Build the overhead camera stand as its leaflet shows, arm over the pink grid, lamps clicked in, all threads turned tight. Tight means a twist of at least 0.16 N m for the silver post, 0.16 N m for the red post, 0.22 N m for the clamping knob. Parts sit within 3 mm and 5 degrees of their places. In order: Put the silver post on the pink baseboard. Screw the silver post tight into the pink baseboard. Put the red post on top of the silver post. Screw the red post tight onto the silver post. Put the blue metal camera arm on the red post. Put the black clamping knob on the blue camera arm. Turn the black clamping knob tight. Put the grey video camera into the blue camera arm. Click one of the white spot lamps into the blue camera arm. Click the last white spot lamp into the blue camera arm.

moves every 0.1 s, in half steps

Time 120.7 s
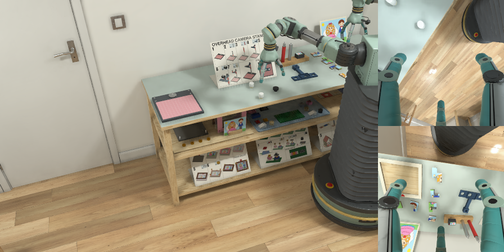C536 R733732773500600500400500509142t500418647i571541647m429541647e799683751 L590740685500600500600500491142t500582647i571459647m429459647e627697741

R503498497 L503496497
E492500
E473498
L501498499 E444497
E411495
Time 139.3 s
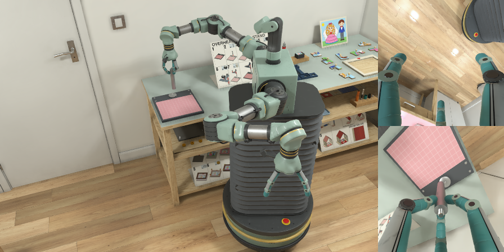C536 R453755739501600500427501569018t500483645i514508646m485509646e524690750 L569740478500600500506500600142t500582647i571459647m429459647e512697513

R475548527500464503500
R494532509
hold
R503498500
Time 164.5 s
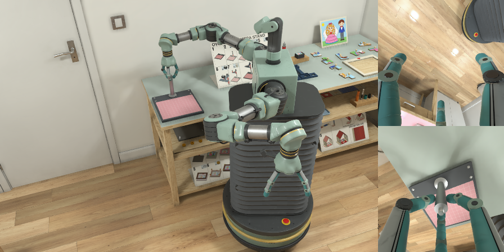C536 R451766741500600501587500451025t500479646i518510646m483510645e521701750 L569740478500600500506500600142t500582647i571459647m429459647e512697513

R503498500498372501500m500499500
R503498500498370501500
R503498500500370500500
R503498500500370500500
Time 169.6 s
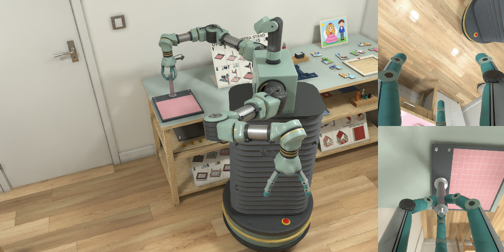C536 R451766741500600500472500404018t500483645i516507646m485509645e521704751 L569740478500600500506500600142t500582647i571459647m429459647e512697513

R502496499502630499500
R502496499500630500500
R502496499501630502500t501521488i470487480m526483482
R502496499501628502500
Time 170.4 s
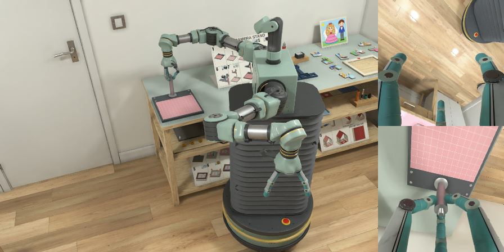C536 R451766741500600500400500500018t500483645i515507646m485509645e521707751 L569740478500600500506500600142t500582647i571459647m429459647e512697513

hold
hold
R501496502500498500500t501517491i477490486m521487487
R501496502500494500500t500506497i492496496m507495496
R501496502500488500500t500499500i501500500m499500500
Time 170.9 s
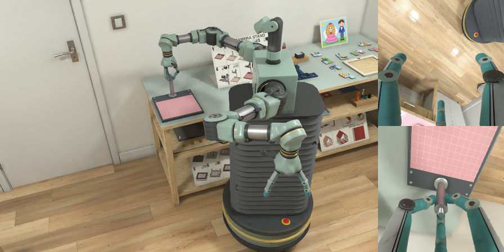C536 R451766741500600500400500499019t500482646i516507646m484509646e521707751 L569740478500600500506500600142t500582647i571459647m429459647e512697513

R503496500500478500500t500498500i502501500m498501500
R503496500500458500500t500498500i502502500m498502500
R503498500500436500500t500498500i502501500m498502500
R503498500500410500500
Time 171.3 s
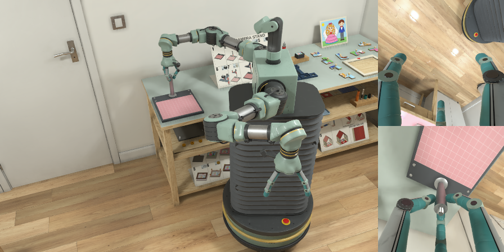C536 R451766741500600500405500470025t500479646i518509646m481510646e521707751 L569740478500600500506500600142t500582647i571459647m429459647e512697513

R503498500500390500500i502501500
R503498500500378500500t500499500i502502500m499501500
R503498500500374500500t500498500
R503498500500374500500i501502500
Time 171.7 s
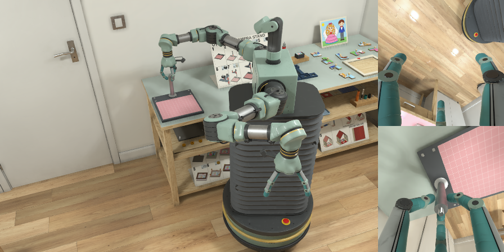C536 R451766741500600500452500412029t500477646i520511646m480511646e521705751 L569740478500600500506500600142t500582647i571459647m429459647e512697513

R502498499500374500500m499501501
R503498500500374500500
R503498500499374498500
R501496502499374498500
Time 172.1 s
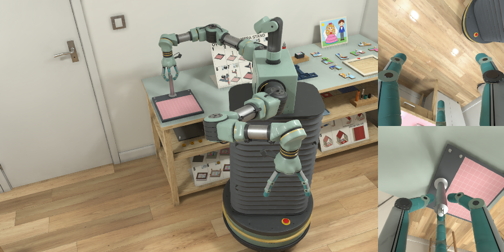C536 R451766741501600500529500404031t500477646i520511646m479512647e521703751 L569740478500600500506500600142t500582647i571459647m429459647e512697513

R502496499499374498500
R503498500498374501500
R503498500498374501500
R504498502498374501500
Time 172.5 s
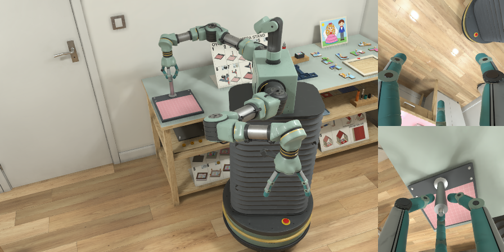C536 R451766741500600500589500454031t500477646i520512646m479512647e521701750 L569740478500600500506500600142t500582647i571459647m429459647e512697513

R503496500500374500500
R503498500500374500500
R501498502500374500500
R501498502498374501500
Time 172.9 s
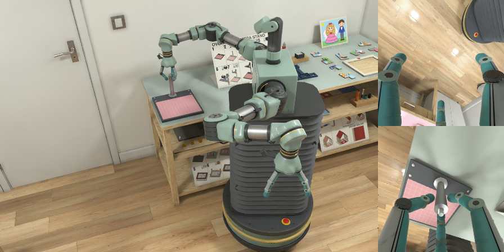C536 R451766741500600500595499532031t500477646i520512646m479512647e520700750 L569740478500600500506500600142t500582647i571459647m429459647e512697513

R503496500498374501500
R503496500500372500500
R503498500500372500500
R503498500500374500500
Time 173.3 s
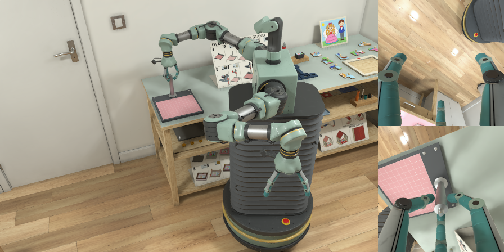C536 R451766741500600500542500591031t500477646i520512646m479512647e520699750 L569740478500600500506500600142t500582647i571459647m429459647e512697513

R503498500500374500500
R503496500500374500500
R502498499499382498500
R502498499499418498500
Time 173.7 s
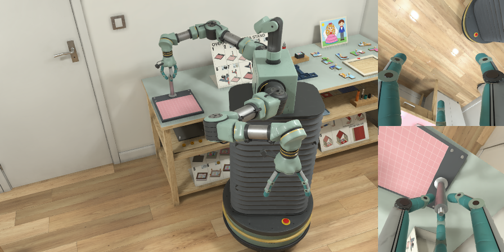C536 R451766741500600500468500595031t500477646i520512646m479512647e520697749 L569740478500600500506500600142t500582647i571459647m429459647e512697513

R501498502
hold
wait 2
Rt500503501i497499501m504498500
R503498500500504500500t500504501i496498501m505497500
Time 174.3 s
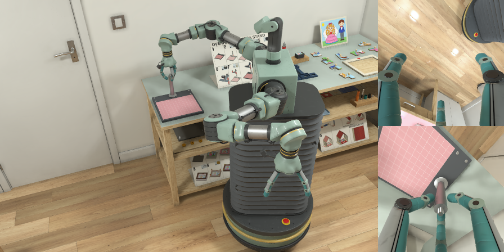C536 R451766741501600500459500591030t500477646i520511646m480512647e520697749 L569740478500600500506500600142t500582647i571459647m429459647e512697513

R503498500500512500500t500504500i496498500
R503498500500520500500t500506500i495497500m505497500
R503498500500540500500t500501500i495497500m505497500
R503498500501562502500t500501499i499499499m502499499
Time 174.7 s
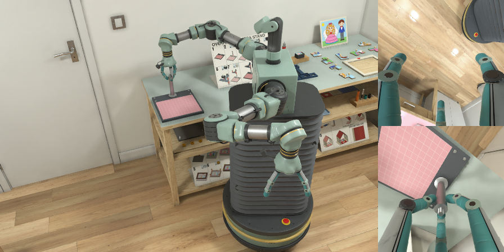C536 R451766741501600500471500596022t500481647i517509648m484510648e520697749 L569740478500600500506500600142t500582647i571459647m429459647e512697513

R503498500501588502500t500510495i487493493m512492493
R503500500500604500500t500519490i477488484m522485484
R503498500500614500500t500525486i470485478m529481477
R503496500500616500500e496500495
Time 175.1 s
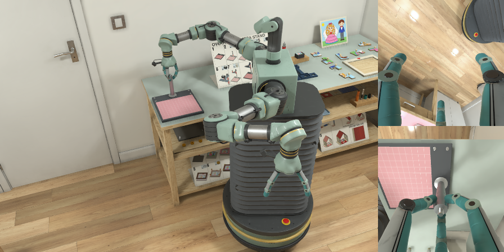C536 R451766741501600500531500595018t500482646i515508646m486510646e520699749 L569740478500600500506500600142t500582647i571459647m429459647e512697513

R503496500501618502500t500523487i471486480m527481479
R502496499501618502500
R502496499501618502500
R503496500500618500500
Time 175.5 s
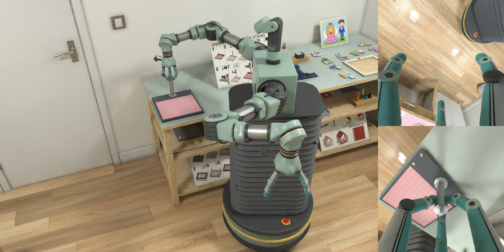C536 R451766741500600500587500549018t500483646i515508646m486510646e520699750 L569740478500600500506500600142t500582647i571459647m429459647e512697513

R503496500500618500500
R503496500500618500500
R503496500501616502500
R503496500503616500500
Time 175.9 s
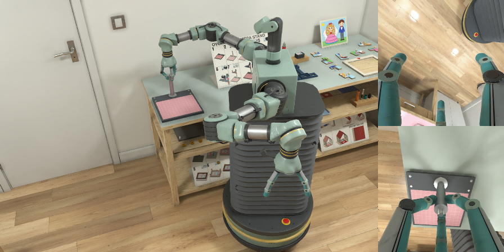C536 R451766741500600500597500477018t500483646i515508646m486510646e521700750 L569740478500600500506500600142t500582647i571459647m429459647e512697513

R502496499502618499500
R502496499500614500500
R502496499500596500500
R503496500500574500500
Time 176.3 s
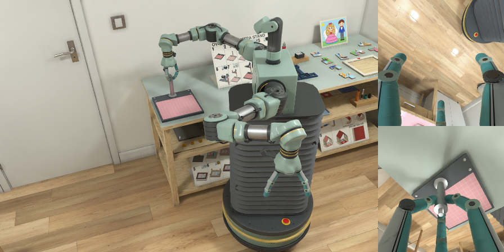C536 R451767741500600500559500419018t500483646i515508646m486510646e521702751 L569740478500600500506500600142t500582647i571459647m429459647e512697513

R503496500500558500500i470487480m526480479
R503496500500554500500
R503496500500554500500
R503496500500554500500
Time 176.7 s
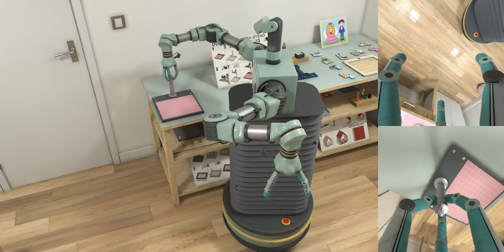C536 R451767741500600500527500404018t500483646i516507646m487511646e521703751 L569740478500600500506500600142t500582647i571459647m429459647e512697513

R503496500500554500500i469488479m524478479
R504496499500552500500
R504496499500542500500i467491479m522476480
R504496499500530500500
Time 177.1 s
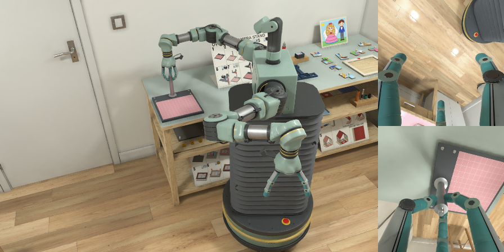C536 R451767741500600500496500400018t500483646i517505646m489512645e521703751 L569740478500600500506500600142t500582647i571459647m429459647e512697513

R503496500500522500500i466493479m520473480
R503496500500518500500
R503494500500518500500t501523487i466494479m520472480
R503494500500518500500
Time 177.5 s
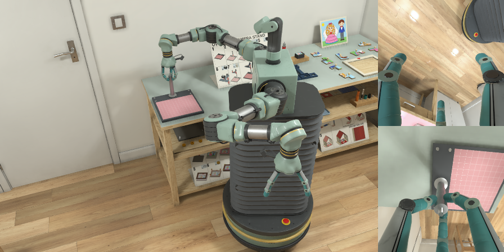C536 R451767741500600500484500401018t500483646i517504646m489512646e521704751 L569740478500600500506500600142t500582647i571459647m429459647e512697513

R503496500500520500500t501523487i465495479m519471479
R503496500500520500500
R503496500500494500500t501523487i465497479m519469479
hold
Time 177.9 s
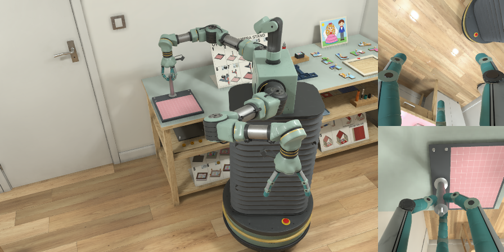C536 R451767741500600500477500403018t500483646i517504646m489512646e521704751 L569740478500600500506500600142t500582647i571459647m429459647e512697513

Rt501523487i465498479m518468479
hold
Rt501523487i465499479m519468478
Rt501513494i479495490m514482489
Rt500501499i498500499m501498499
R503494500t500499500i501501500m499501500
R503492500t500498500i502502500m497501500
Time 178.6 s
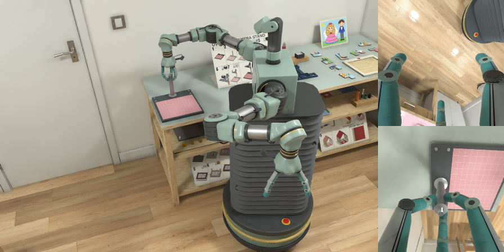C536 R451766741500600500481500402021t500481646i518505646m487514646e521704751 L569740478500600500506500600142t500582647i571459647m429459647e512697513

R503492500t500497500i502502500m497501500
R503492500t500493500i505505500m492502500
R503486500t500489500i508508500m488503500
R503472500t500491500i507508500m489502500
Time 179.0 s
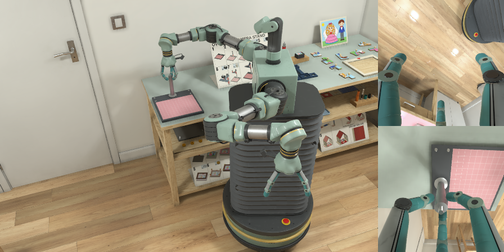C536 R451765741500600500481500402034t500474646i522509646m480515646e521703751 L569740478500600500506500600142t500582647i571459647m429459647e512697513

R503454500500496500500m493501500
R505440504500486500500
R507422510500462500500i501502500
R513396518500428500500m499499500
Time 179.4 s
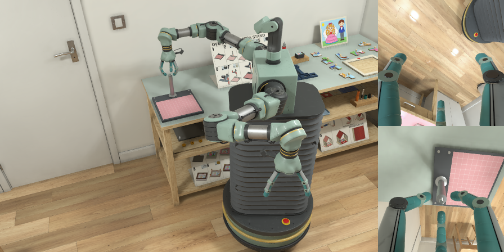C536 R451755741500600500490500400046t500469646i527515646m474516646e521697750 L569740478500600500506500600142t500582647i571459647m429459647e512697513

R518376524500404500500
R522368526498392501500
R521378524498404501500
R517400520500438500500
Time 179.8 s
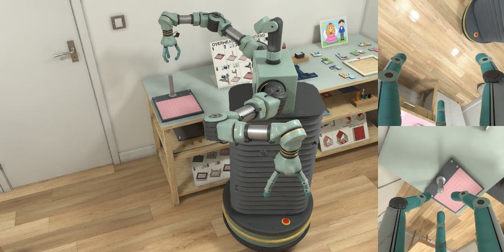C536 R454733746500600500550500413046t500469646i527516646m473515646e525684749 L569740478500600500506500600142t500582647i571459647m429459647e512697513

R512430513502470499500
R506464508
hold
hold
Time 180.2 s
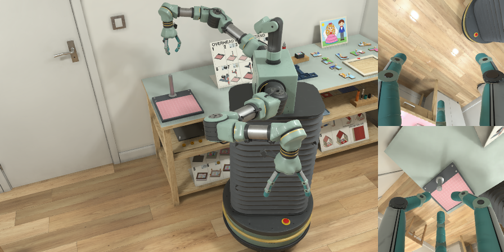C536 R455724747500600500561500421046t500469646i527516646m473515646e525679746 L569740478500600500505500600142t500582647i571459647m429459647e512697513

hold
hold
B498499497
B491496485
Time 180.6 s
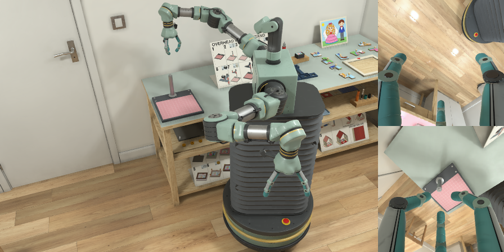C536 R456724748500600501560500420046t500469646i527516646m473515646e525679746 L568741478500600500506500600142t500582647i571459647m429459647e512697513

B479491467
B468486451
B462484442
B462484441
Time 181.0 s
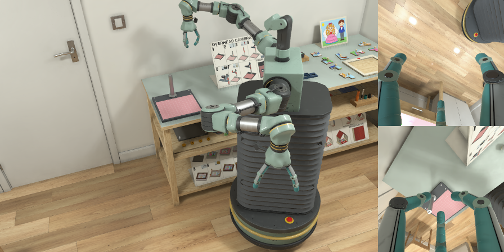C536 R490724772500600500548500412046t500469646i527516646m473515646e553679758 L561740488500600500520500598142t500582647i571459647m429459647e510696527

B467486448
B477490463
R489500491 B489495481
B492495486
